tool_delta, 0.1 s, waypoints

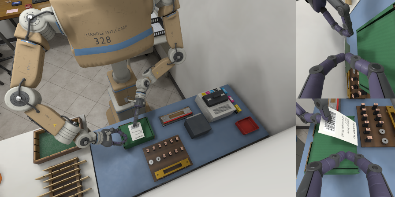R -128 820 252, 70 68 23, 32 0 -95, 0, tips 0 -7 145, 0 6 146. L -76 794 318, -20 35 -92, -14 91 38, 0, tips 0 5 145, 0 -6 146. Base. Camera 941, 0 85 52, 100 0 0

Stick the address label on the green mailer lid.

R499500500500500500500t500503499i500496498 L499500500500500500501t500490495i500518491 B500500500
